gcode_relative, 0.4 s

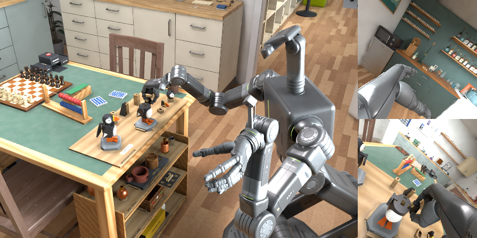R 582 -417 433, 22 -16 -96, 79 -54 28, 16, tips 15 25 124, 15 67 125, 7 45 63, -10 42 56, -22 42 51. L 482 456 728, 97 10 -22, 8 -99 -13, 96, tips 15 12 123, 21 -106 124, 4 -106 125, -13 -107 122, -28 -104 102. Base. Camera 627 1133 1295, -11 -84 -53, -99 12 1

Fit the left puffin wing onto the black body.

T1 G91 G1 X1.2 Y3.1 Z-5.5 A-2.0 B-2.8 C0.8 S0.6
